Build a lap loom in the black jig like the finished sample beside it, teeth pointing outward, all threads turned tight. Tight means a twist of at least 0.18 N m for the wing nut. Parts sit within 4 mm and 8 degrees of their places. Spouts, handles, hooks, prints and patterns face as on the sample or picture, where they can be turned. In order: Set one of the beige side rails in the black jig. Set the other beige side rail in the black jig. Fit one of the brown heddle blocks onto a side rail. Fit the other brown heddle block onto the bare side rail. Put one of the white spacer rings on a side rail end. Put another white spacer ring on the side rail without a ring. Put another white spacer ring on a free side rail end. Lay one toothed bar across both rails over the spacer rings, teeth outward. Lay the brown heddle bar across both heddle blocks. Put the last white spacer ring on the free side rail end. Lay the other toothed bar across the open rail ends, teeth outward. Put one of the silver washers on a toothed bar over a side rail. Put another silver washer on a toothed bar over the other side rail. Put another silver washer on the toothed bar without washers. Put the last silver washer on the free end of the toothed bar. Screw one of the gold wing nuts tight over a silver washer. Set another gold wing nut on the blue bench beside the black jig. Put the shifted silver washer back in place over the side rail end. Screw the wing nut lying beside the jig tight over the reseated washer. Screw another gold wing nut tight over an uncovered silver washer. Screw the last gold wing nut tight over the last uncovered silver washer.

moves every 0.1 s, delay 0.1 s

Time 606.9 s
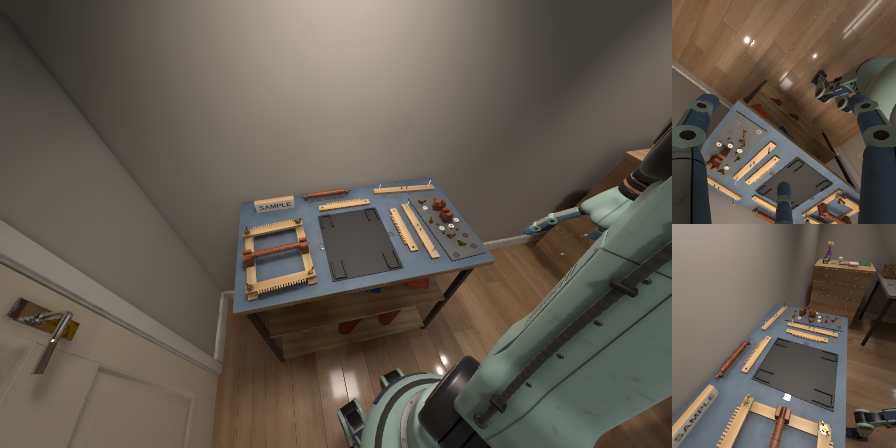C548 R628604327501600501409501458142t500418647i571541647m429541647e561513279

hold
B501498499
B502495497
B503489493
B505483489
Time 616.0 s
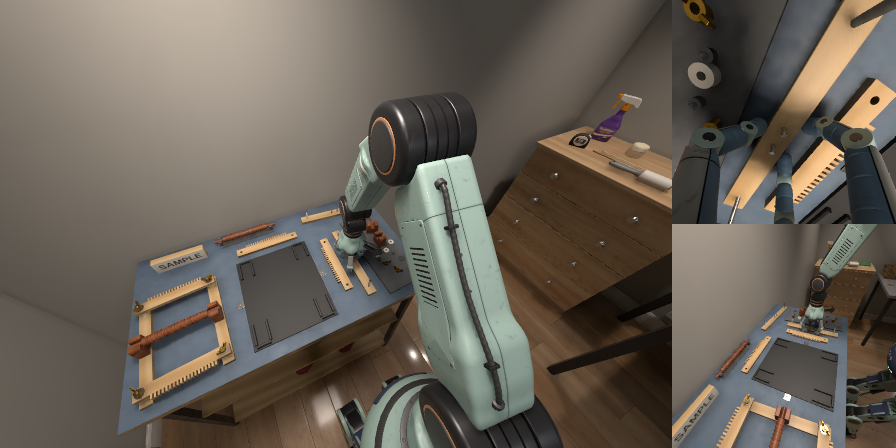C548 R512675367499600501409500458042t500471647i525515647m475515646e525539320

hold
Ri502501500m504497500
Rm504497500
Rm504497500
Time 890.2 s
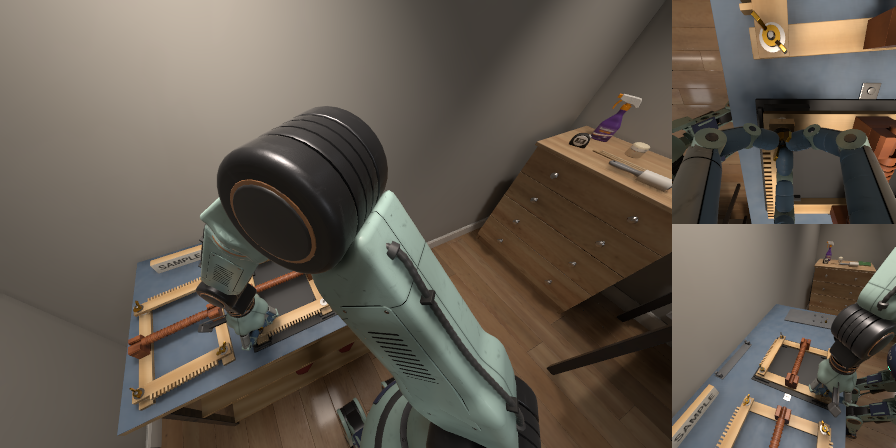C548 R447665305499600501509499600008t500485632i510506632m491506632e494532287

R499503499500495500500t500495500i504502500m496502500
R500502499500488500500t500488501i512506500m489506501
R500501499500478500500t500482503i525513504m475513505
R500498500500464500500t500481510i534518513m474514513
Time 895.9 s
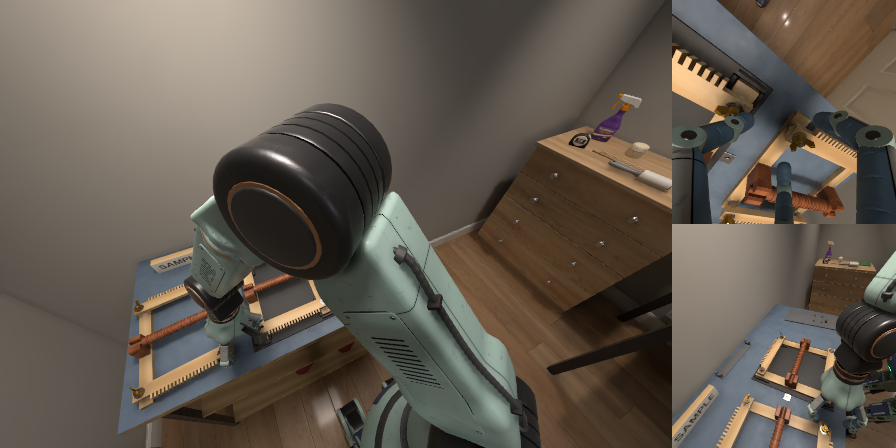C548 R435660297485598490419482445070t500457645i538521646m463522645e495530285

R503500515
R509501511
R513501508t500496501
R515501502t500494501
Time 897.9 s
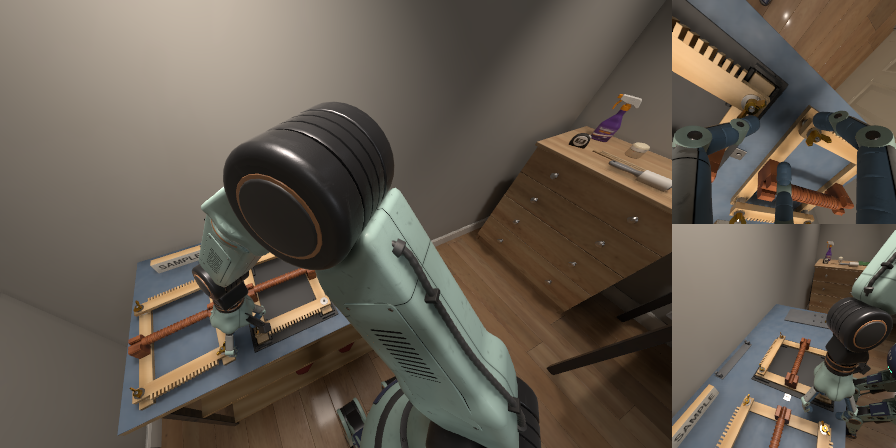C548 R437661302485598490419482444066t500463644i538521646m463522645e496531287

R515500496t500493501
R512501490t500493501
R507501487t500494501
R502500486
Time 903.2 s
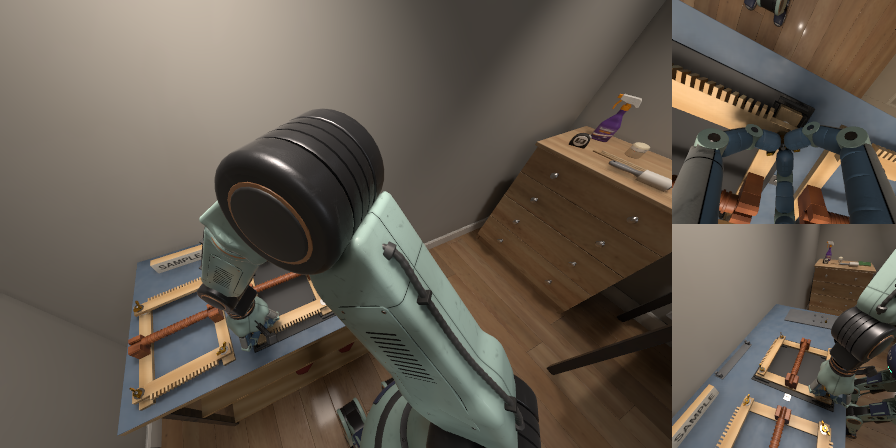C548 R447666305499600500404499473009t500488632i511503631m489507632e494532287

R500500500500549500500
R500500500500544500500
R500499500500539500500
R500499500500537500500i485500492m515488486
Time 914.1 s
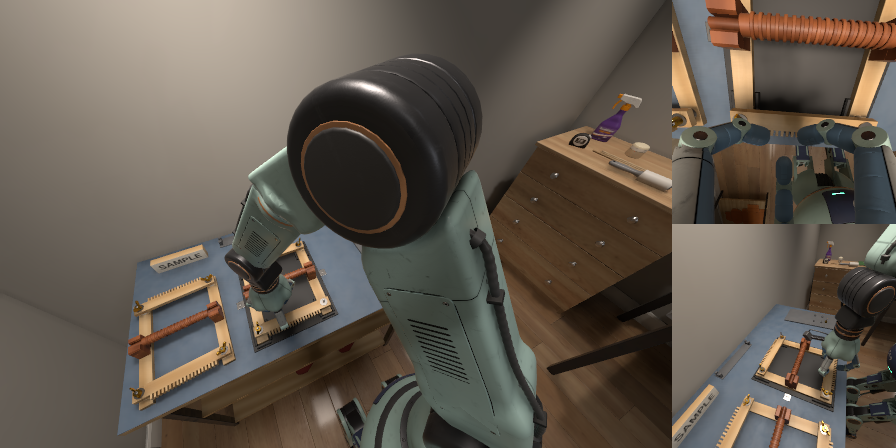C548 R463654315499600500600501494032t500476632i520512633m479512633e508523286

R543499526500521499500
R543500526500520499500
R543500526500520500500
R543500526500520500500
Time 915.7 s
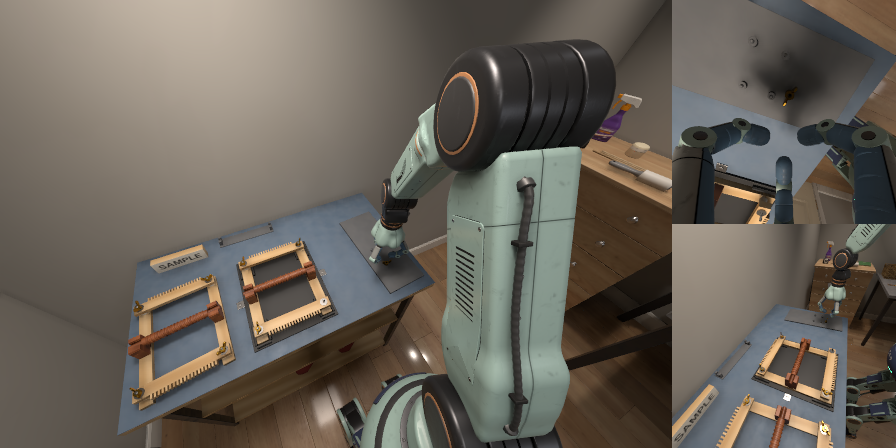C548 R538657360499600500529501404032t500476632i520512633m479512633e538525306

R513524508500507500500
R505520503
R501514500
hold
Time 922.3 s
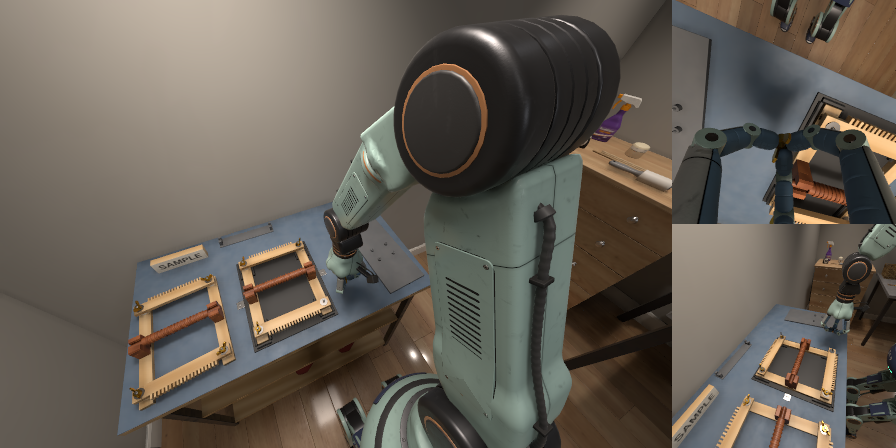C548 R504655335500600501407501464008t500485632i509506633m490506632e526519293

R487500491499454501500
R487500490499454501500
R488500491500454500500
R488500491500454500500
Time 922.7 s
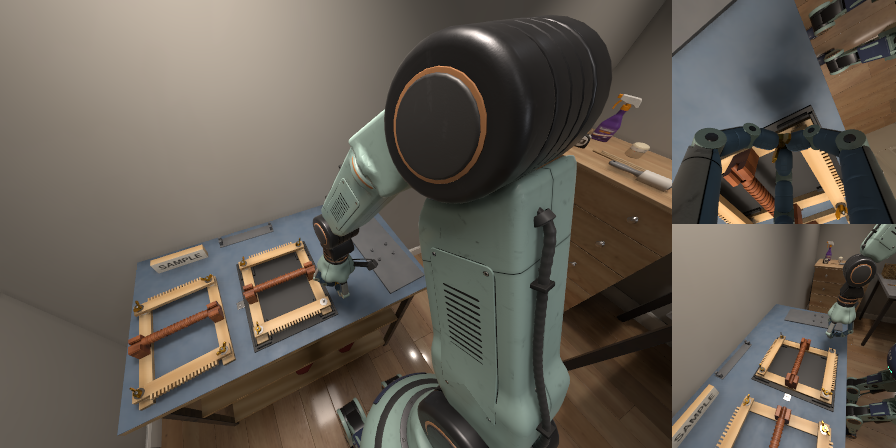C548 R499655331500600501452500412008t500485632i509505633m490506632e524519292

R487500491500453501500
R487500491500454501500
R489502492500460501500
R491504493500467500500
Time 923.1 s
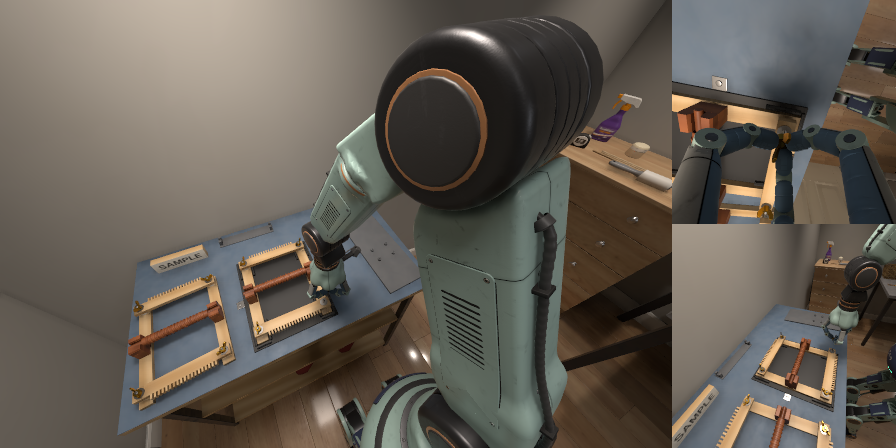C548 R493655327499600501519501402008t500485632i509505633m490506632e522519290

R494508496500478500500
R497510498500488500500
R499507499
hold
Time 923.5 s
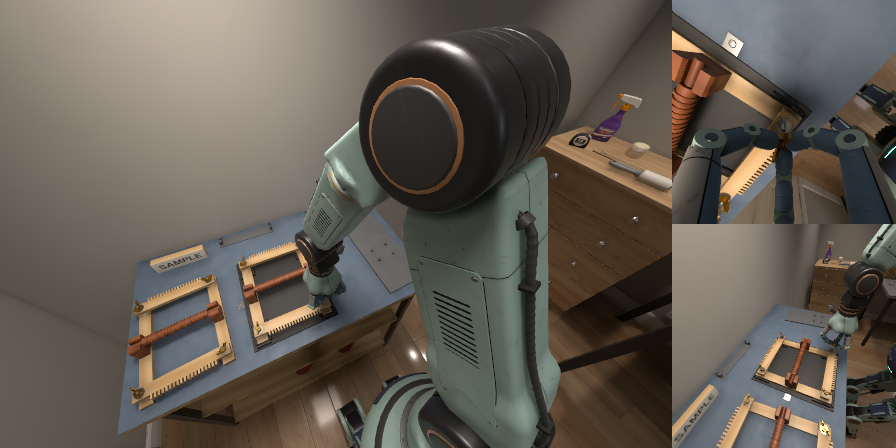C548 R490658325499600501552501414008t500485632i509505633m490506632e520521292

hold
hold
R501505499499499500500
R501510499
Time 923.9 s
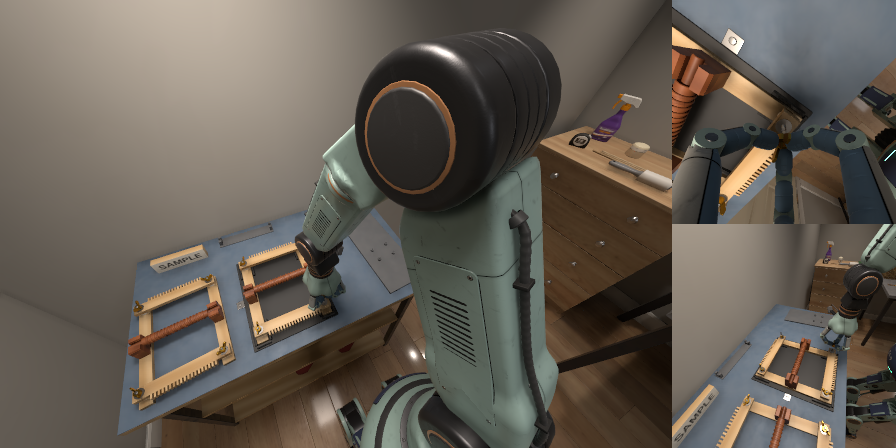C548 R490659325499600501552501415008t500485632i509505633m490506632e519521292

R501511499
R501510500
R501510500
R500509500i496494495m504494496
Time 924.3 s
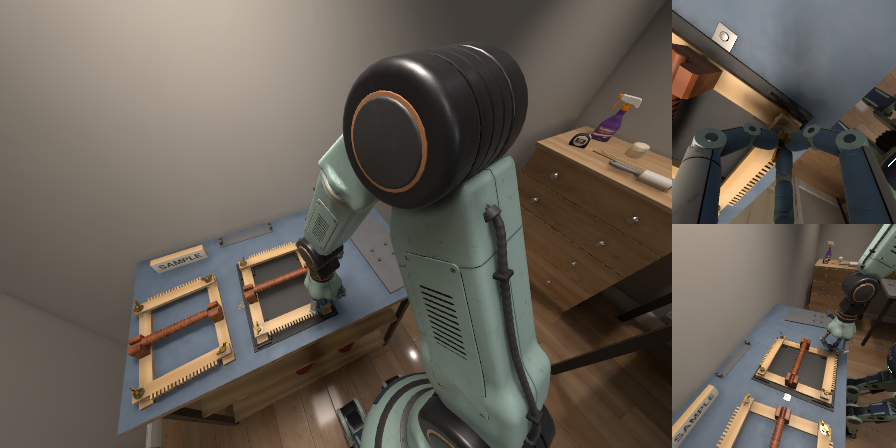C548 R491664324499600500553500415008t500485632i509505633m490506632e517523295

hold
R500502500
hold
hold
R500501500500510500500
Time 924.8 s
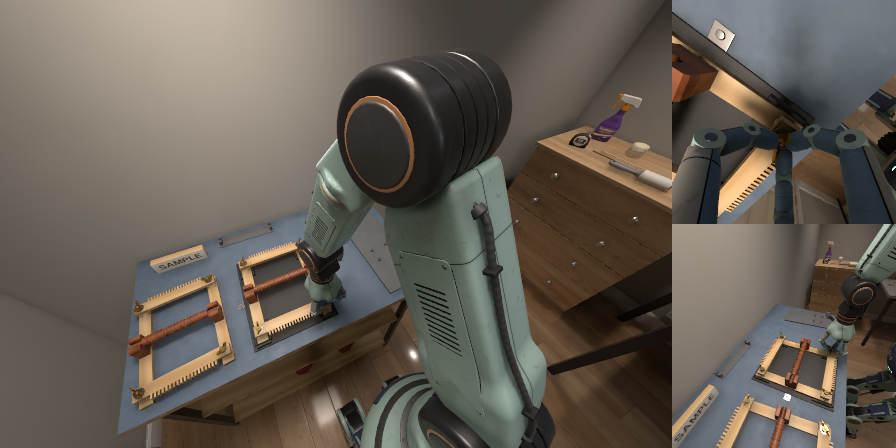C548 R491665324499600500553501415009t500485632i509505632m490505632e516524297

R499501500500522500500
R499502501500537500500i496495497m503494497
R500502501500548500500
R500501501500554500500
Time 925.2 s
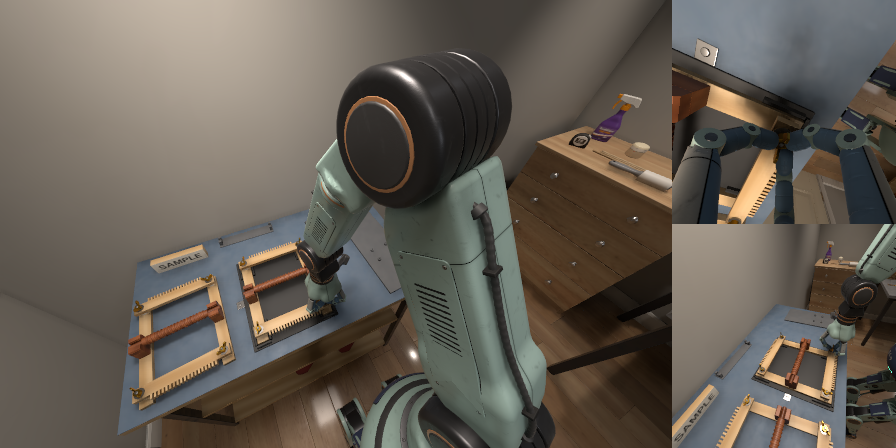C548 R491665324499600500525501403009t500485632i510505632m491506632e516524297

R500501501500556500500
R500502501499556500500t500507496
R501502501499556500500
R501501502499556500500
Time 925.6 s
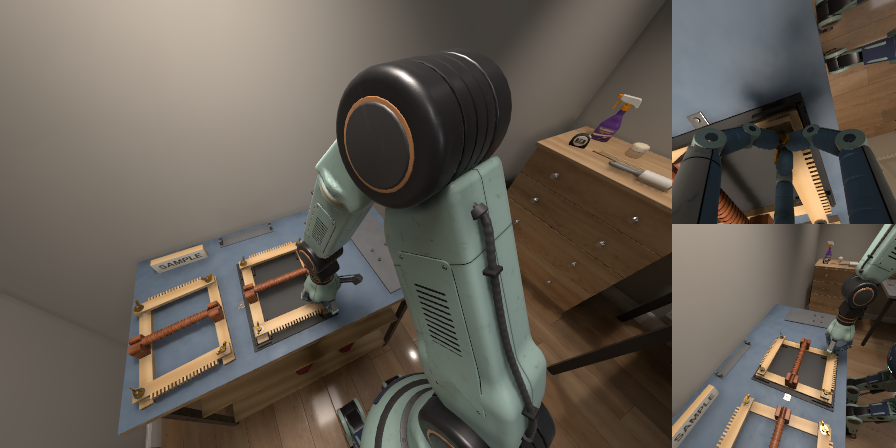C548 R490665325499600501448500415009t500485632i509505632m490506632e516524297

R501501501500556500500
R501502501500556499500
R501502501499556500500
R502502500499556500500
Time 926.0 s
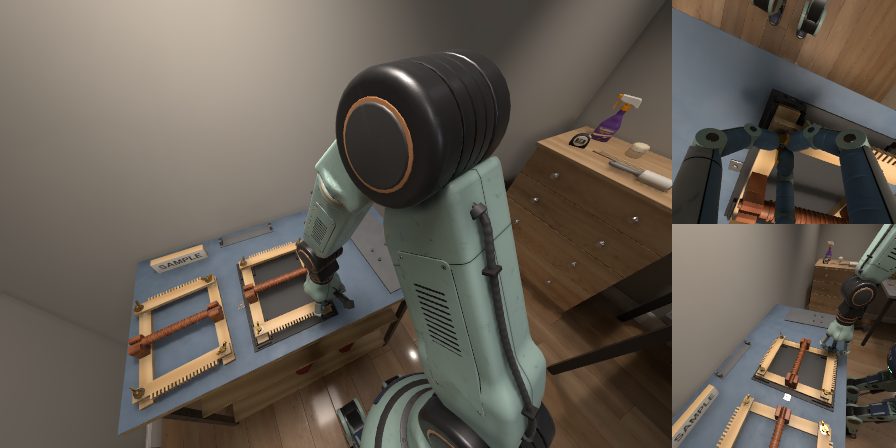C548 R490666325499600501402499480009t500486632i509505632m490507632e516525297

R502502500500556500500
R502502500500556500500
R502502500499556500500
R502502499499556500500t500505497i496496497m503491496
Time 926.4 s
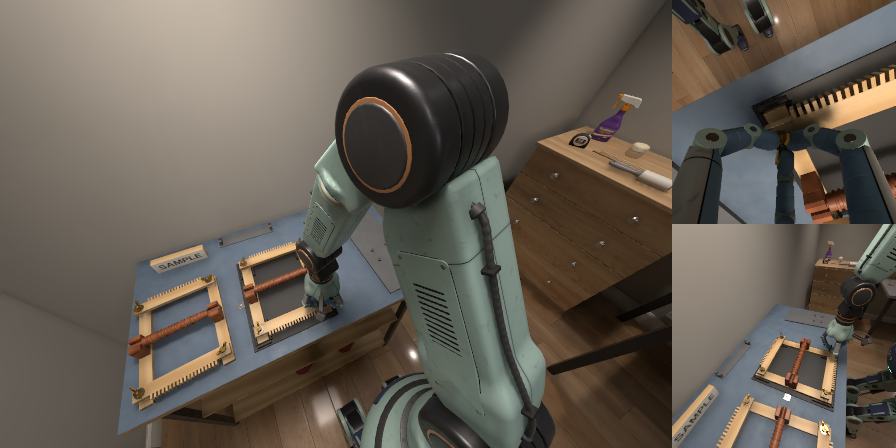C548 R490666325499600501419498558009t500486632i510505632m491507632e516525297

R501502499499555500500
R501502499500556500500
R501502499500556500500
R500502499500555500500
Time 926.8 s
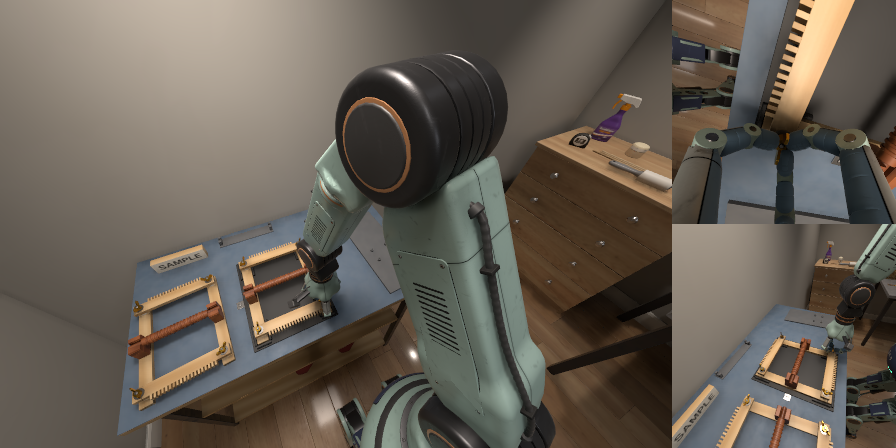C548 R490666325499600501488499599009t500486632i510505632m490507632e515525297

R500502499499552500500
R499502499500532500500
R500501499500513500500
hold
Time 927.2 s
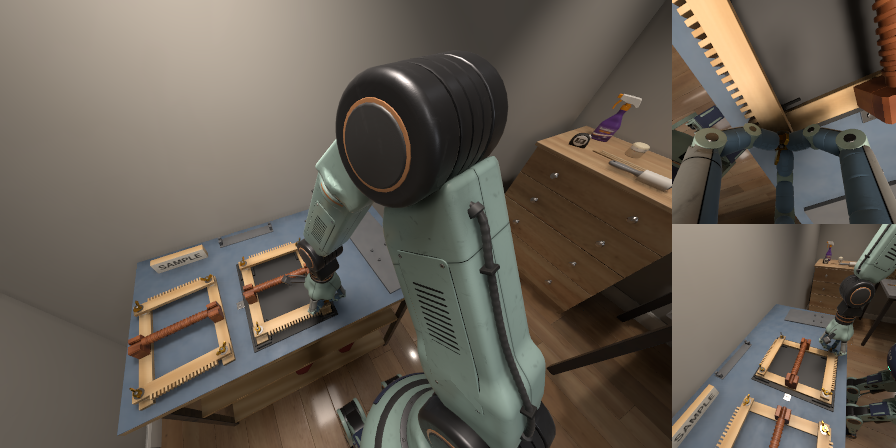C548 R490666325499600500552500585009t500486632i509505632m490507632e515525297

hold
R499502499500499500500t500504498i497497498m503495497
R499502499500498500500t500501499i499499499m501498499
R499501499500497499500t500499500i501500500m499500500
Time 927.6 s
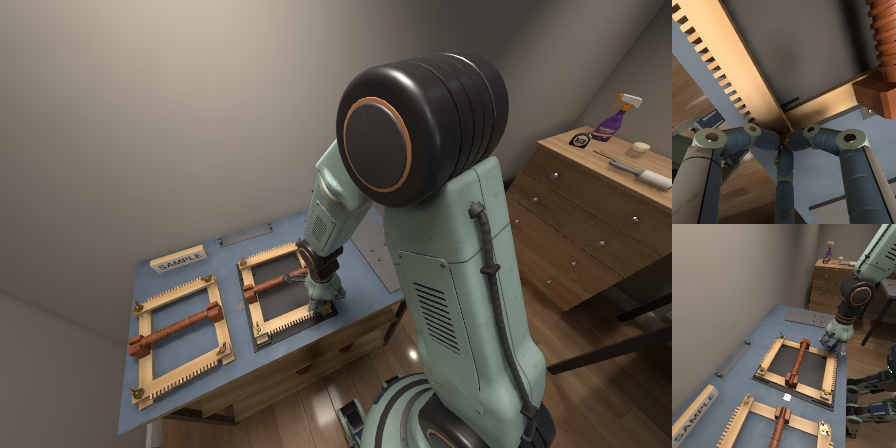C548 R490666325499600500554500584009t500486632i509505632m490507632e516525297

R499501499500495499500t500496500i503501500m497501500
R500501499500488500500t500494500i505502500m496502500
R500501499500479500500t500483501i518510500m484509500
R500498500500467500500t500483507i532518512m471516512
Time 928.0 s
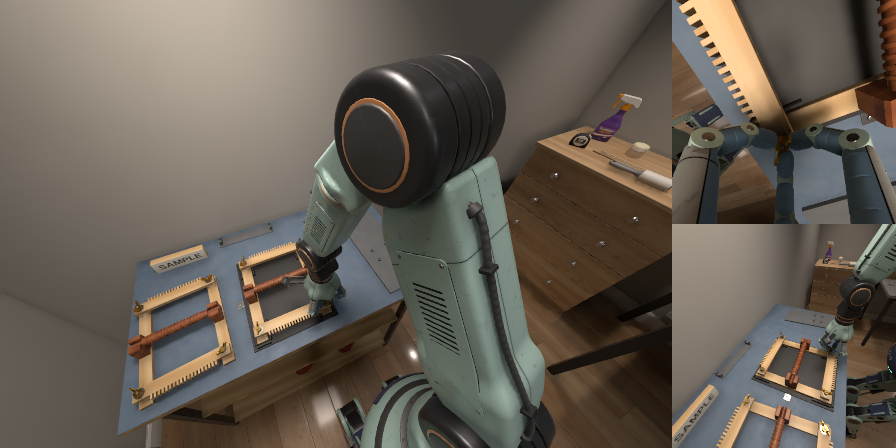C548 R490666325499600500545500589015t500482632i512507632m488508632e515525297

R499495500500457500500t500481513i531518513m478512513
R500494500500454501500t500486511i515509510
R500494500500453501500t500492507i501501503
R500494500500453500500i495497501m500499501
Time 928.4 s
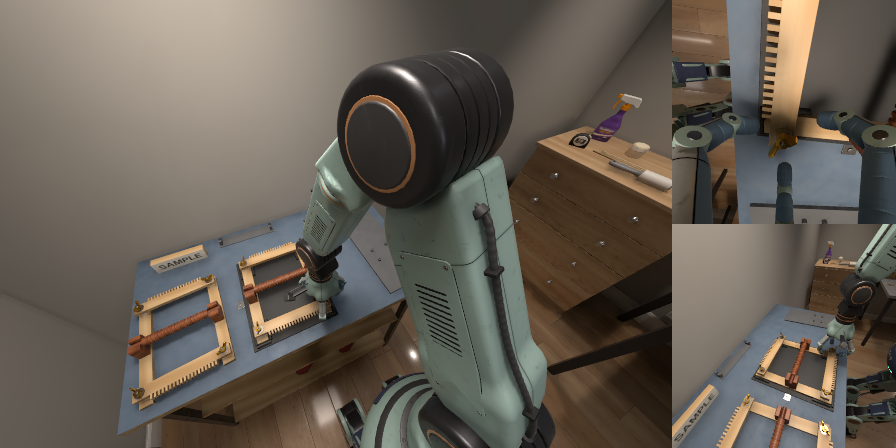C548 R490664325499600500489500599072t500460643i543524645m463522644e516524296

R500494500500453500500t500499500
R500494500500453500500
R500494500500453500500
R500494500500453500500
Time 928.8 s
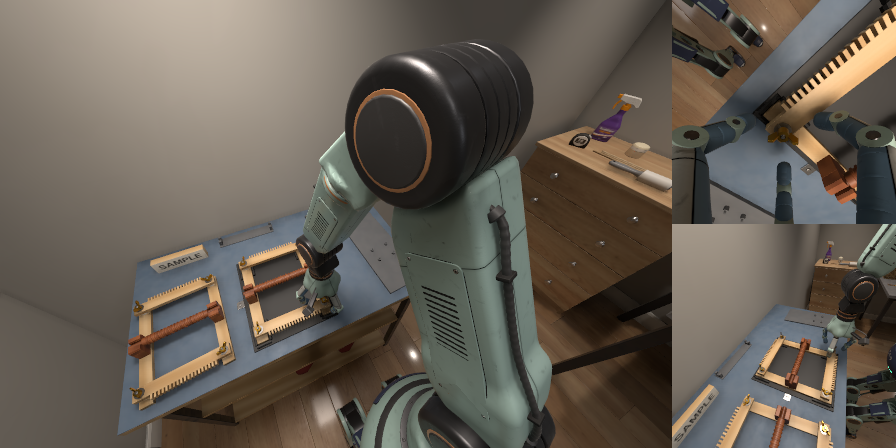C548 R490662325499600500427499569070t500457645i538522646m463521645e518522294

R500494500500453500500
R500494500500453500500
R500495500500455500500
R500497500500472500500
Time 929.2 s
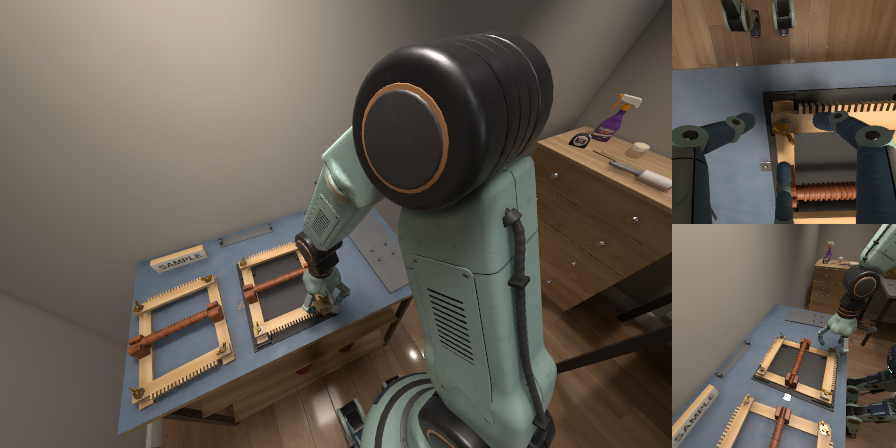C548 R490659325499600500400499506070t500457645i538521646m463521645e519521292

R499499500500490500500
hold
hold
R496499501500500503500
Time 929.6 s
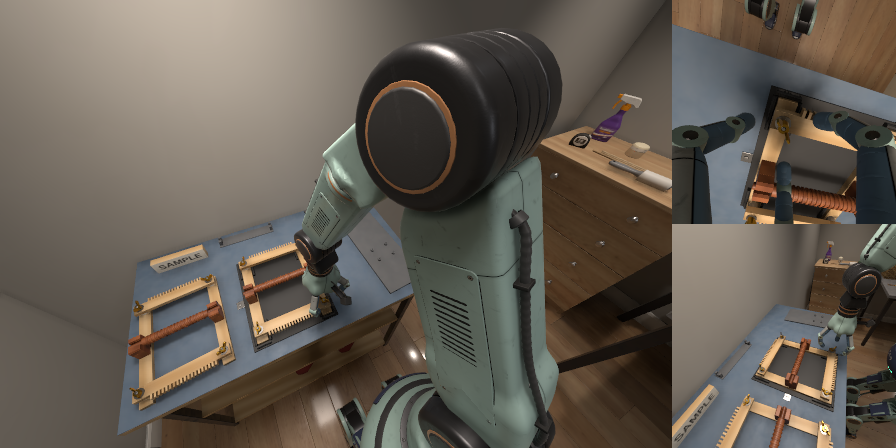C548 R490658325499600500402499480070t500457645i538521646m463521645e519521292

R491498502499500506500
R487496502498500509500
R484496503498500511500
R487499503499500509500
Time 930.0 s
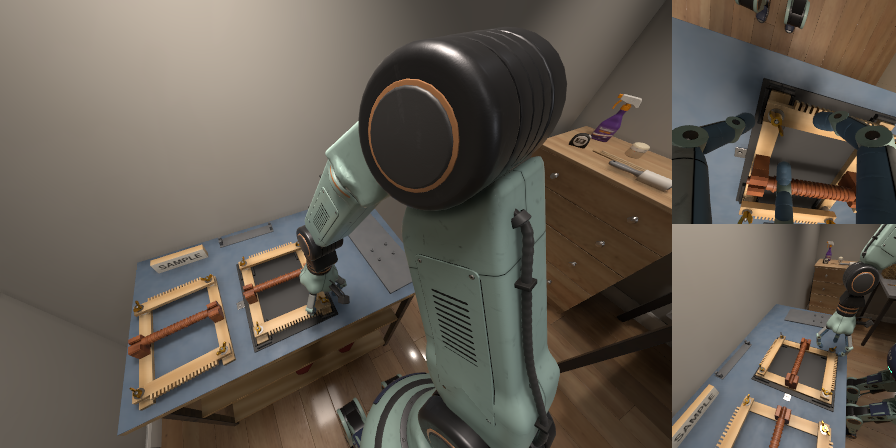C548 R486657326492600499402491480070t500457645i538521646m463521645e520521292

R492504502500500506500
R496508501
R500509499
R504506495
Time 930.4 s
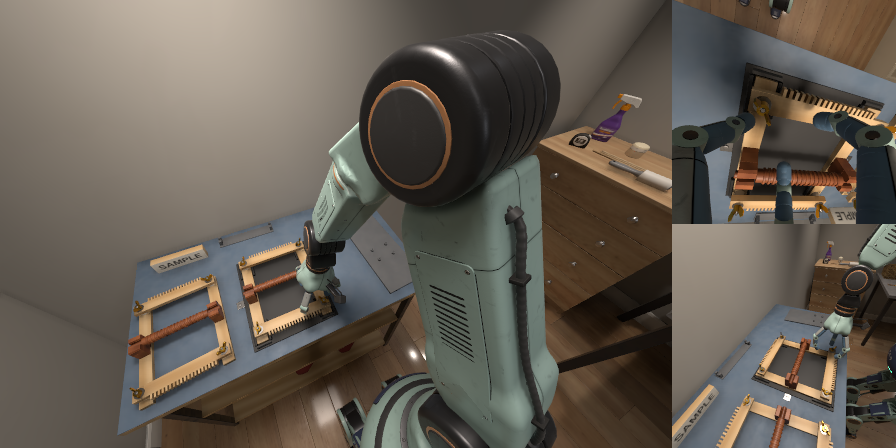C548 R482659326482598498404482480070t500457645i538521646m463521645e520522294

R507502491
R505500488
R501500486
R495500487
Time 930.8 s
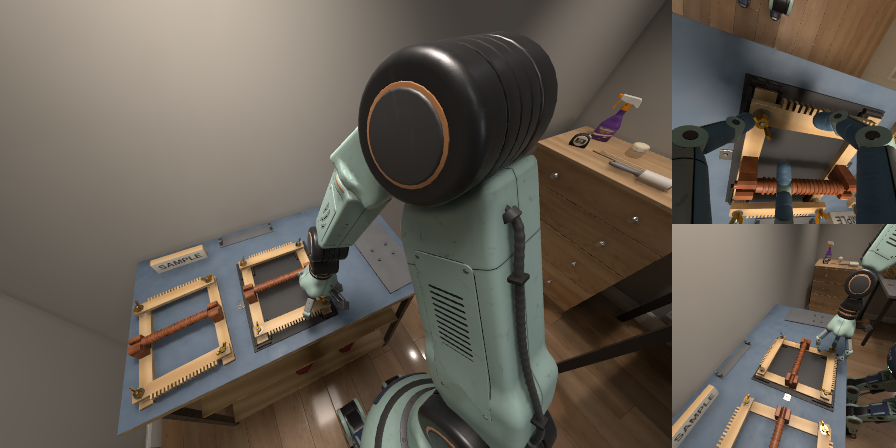C548 R484660323482598498404482480070t500457645i538521646m463521645e520521293

R490501489
R487501494
R486500500t500503500
R487500505
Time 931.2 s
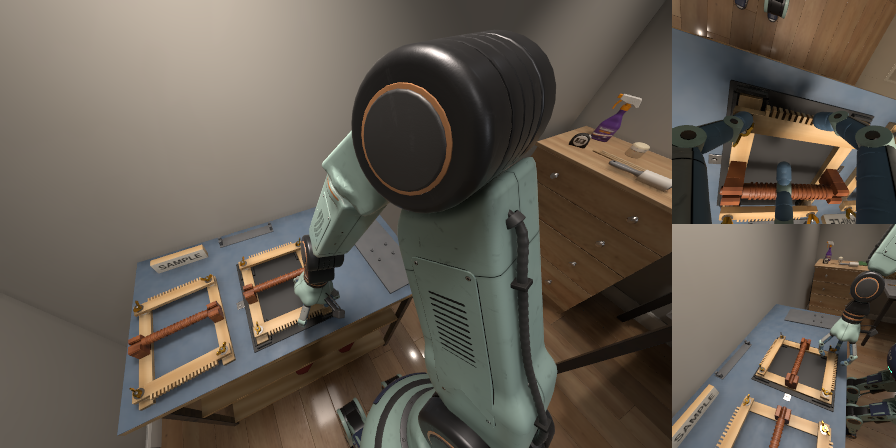C548 R480660319482598498404482480072t500454645i538521646m463521645e518521292

R489500510t500505500
R493500514
R498500517500500501500t500504500
R504500515t500502500
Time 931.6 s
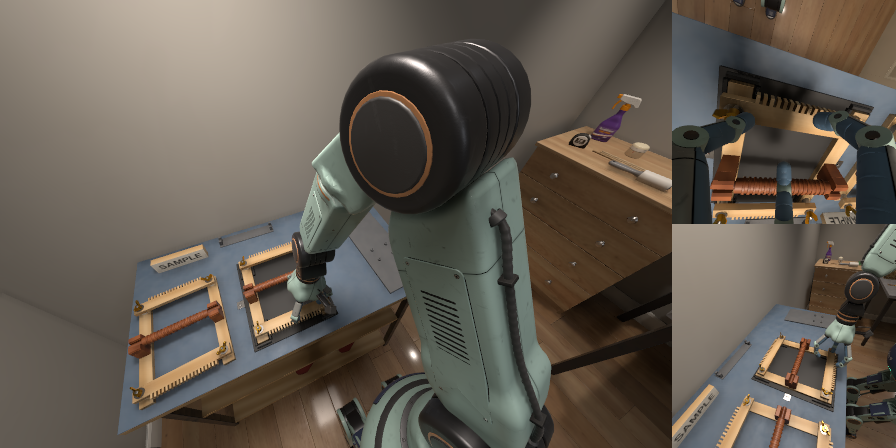C548 R477660322482598498403482481070t500457646i538521646m463521645e516523294

R509500512
R513500506t500497500
R515500501t500495501
R513500496t500493501
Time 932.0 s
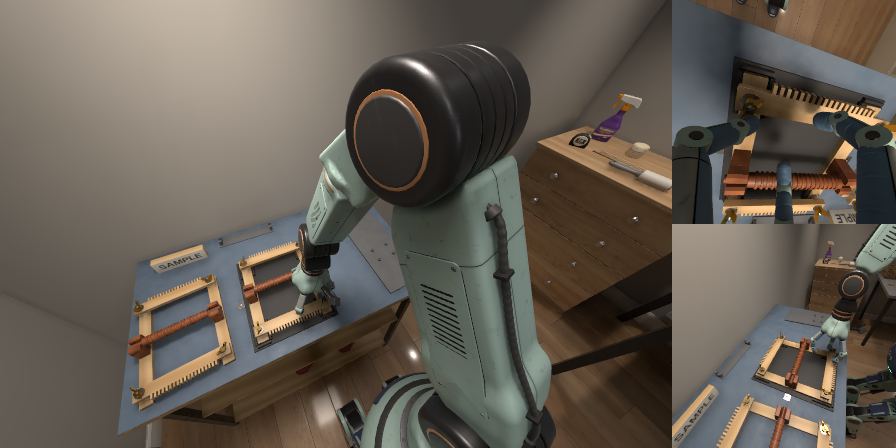C548 R480660326482598498404482481066t500463645i538521646m463521645e518523295

R511501491t500493501
R507501486t500493500
R502500485
R496500486
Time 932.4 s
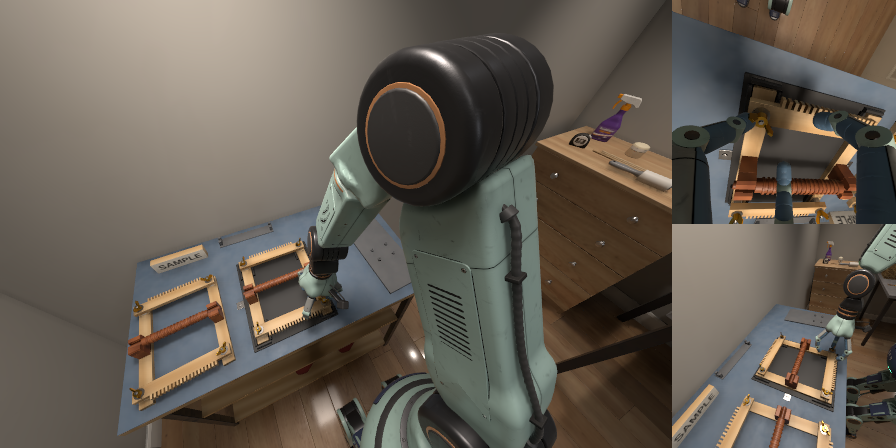C548 R484660323482598498404482480071t500456646i538521646m463521645e520522294

R491500489
R488501494t500502500
R486501499t500504500
R487500505t500505500
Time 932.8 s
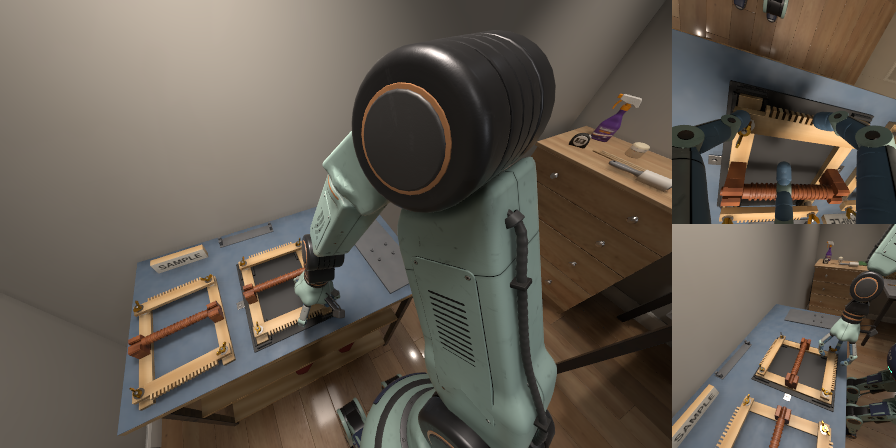C548 R481660319482598498404482481074t500452646i538521646m463521645e518521292

R489500510t500506500
R493500514t500507500
R498500517
R504500516
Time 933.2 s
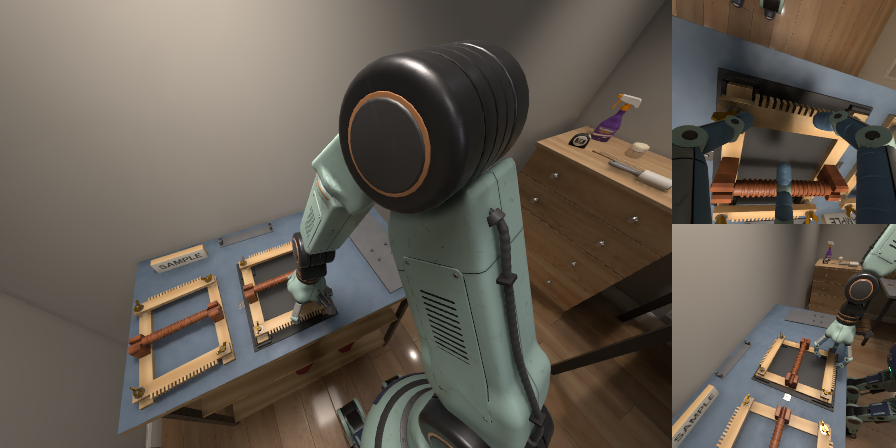C548 R476660322482598497403482481071t500456646i538521646m463521645e516523294

R508500513
R512500507t500498500
R515500501t500496500
R514500495t500494500
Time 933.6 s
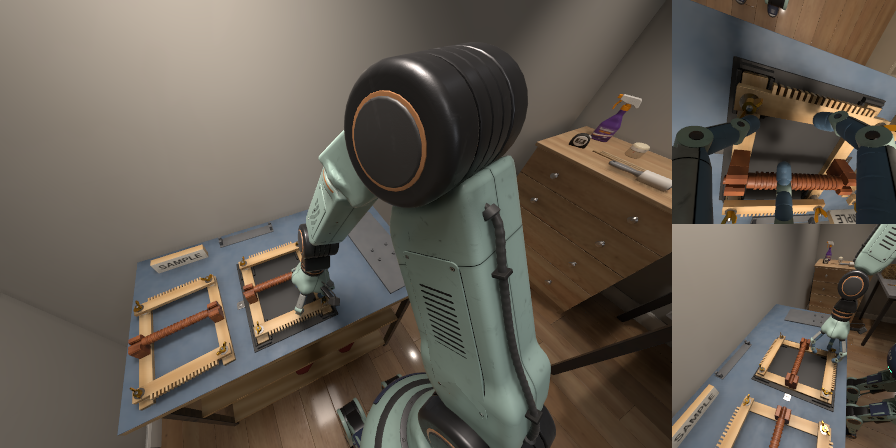C548 R480660326482598498403482481066t500463645i538521646m463521645e518523295

R512501491t500493500
R507501487t500493501
R502501485
R496500486
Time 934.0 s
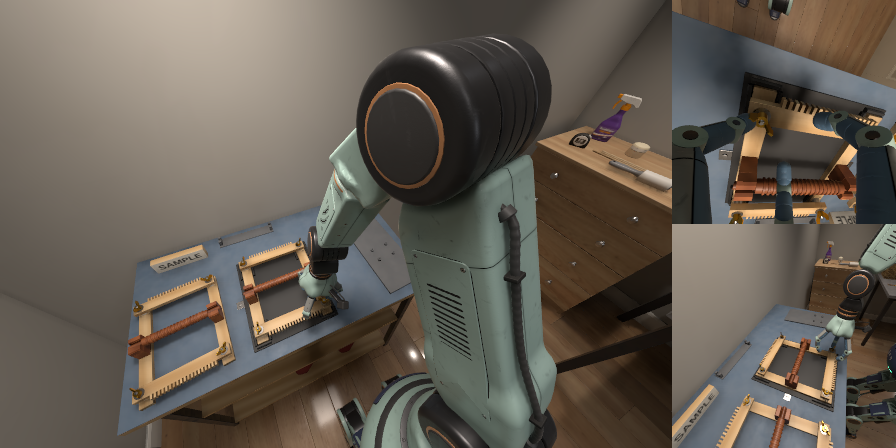C548 R484661323482598498404482480070t500457645i538521646m463521645e520522294

R491500489
R488500494
R486500499t500503500
R487500505t500505499
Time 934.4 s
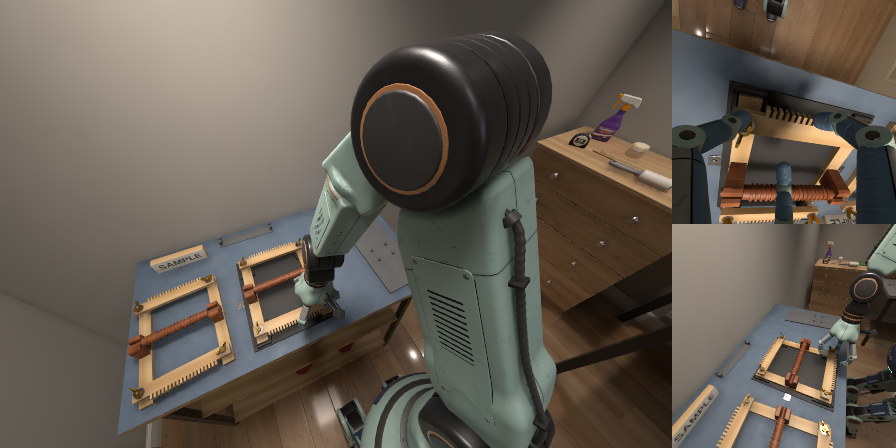C548 R481661319482598498404482481073t500452646i538521646m463521645e518521292

R489500510t500506499
R493500514t500507499
R497500517
R504500516
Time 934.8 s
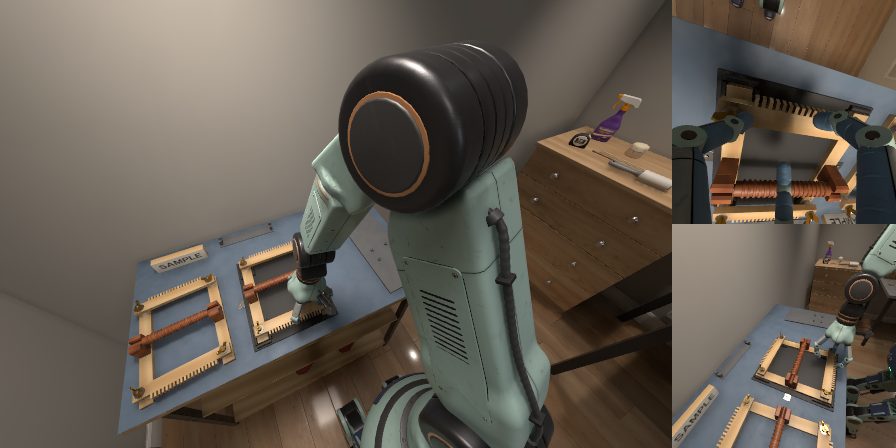C548 R476661322482598497403482482071t500456645i538521646m463521645e516523294

R509500513t500502500
R513501507t500498501
R515501501t500496501
R514500495t500494501
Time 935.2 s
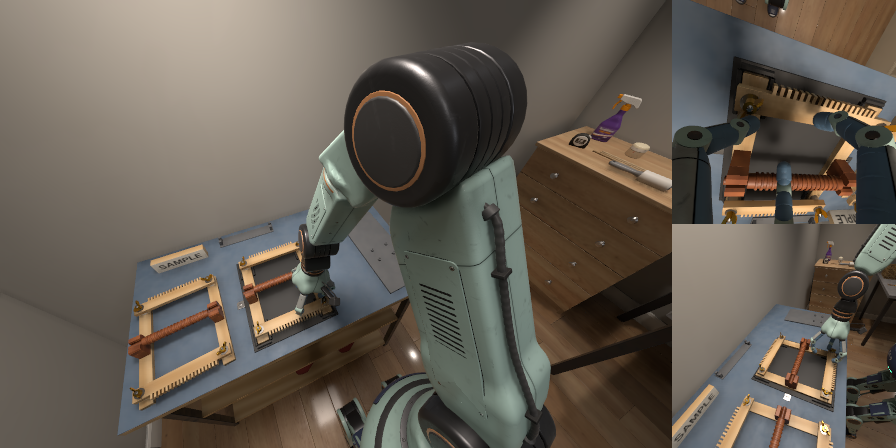C548 R480661327482598498403482481066t500463644i538521646m463521645e518523296

R511500491t500493501
R507501487t500493501
R502501485t500494501
R496500486
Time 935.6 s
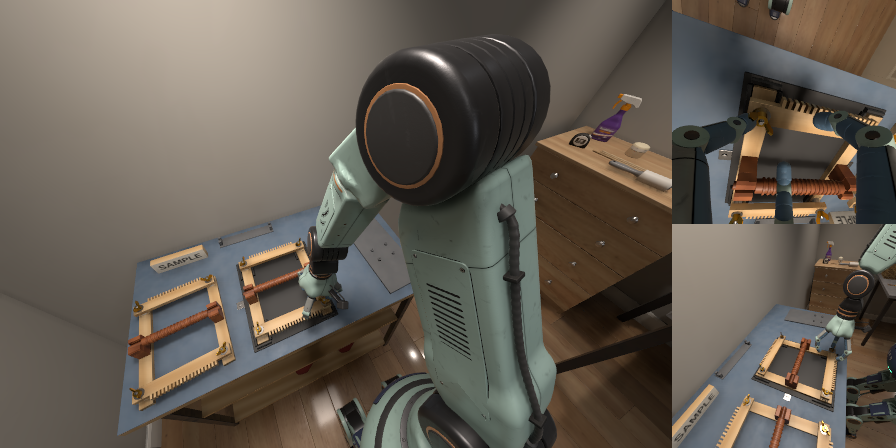C548 R484661323482598498404482480070t500457645i538521646m463521645e520522294

R491500489
R488500494t500502500
R487500498t500504500
R491500500t500505499
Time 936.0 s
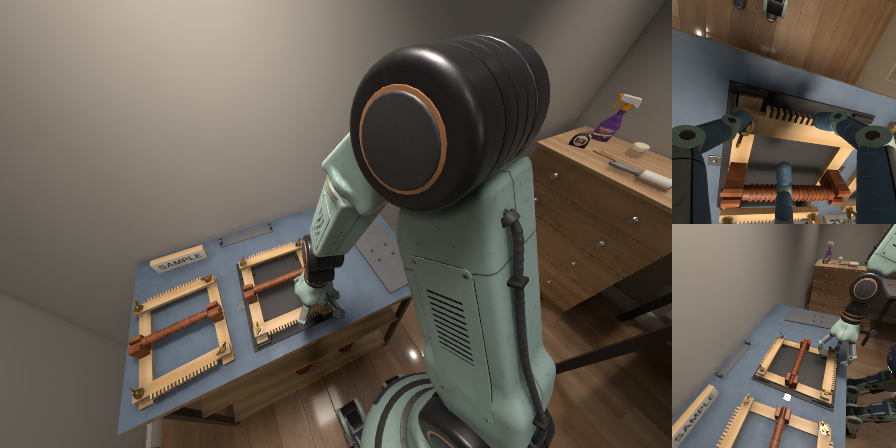C548 R481661319482598498404482481074t500451646i538521646m463521645e518522292

Rt500507499
R500495500t500507499
R502490499t500507499
R506489501501500498500t500506499
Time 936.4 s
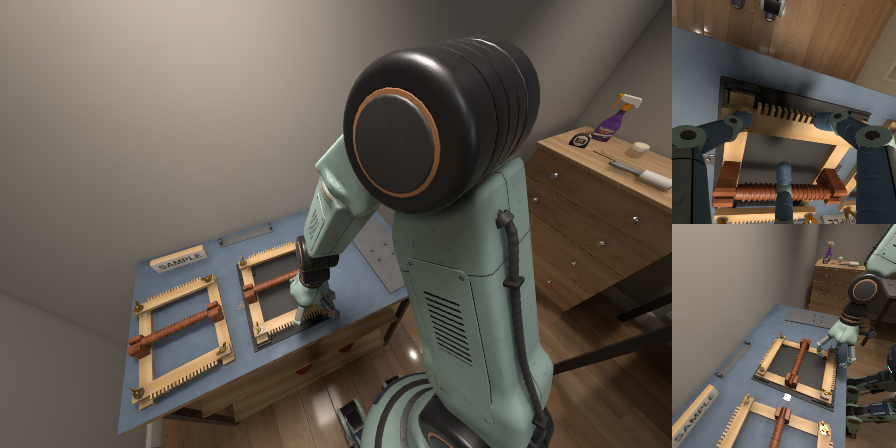C548 R479660319482598497404482481072t500454646i538521646m463521645e518521292

R510493505501500496500t500505499
R517498510502500492500t500501500
R522501514502500489500t500498501
R521502513502500490500t500497501
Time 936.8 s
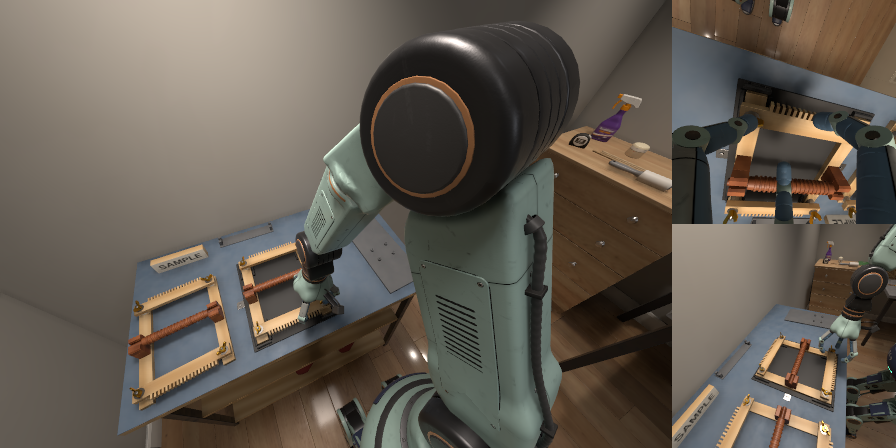C548 R483657321488599499403488481068t500460645i538521646m463521645e520520290

R515502509502500493500
R508501505501500496500
hold
hold
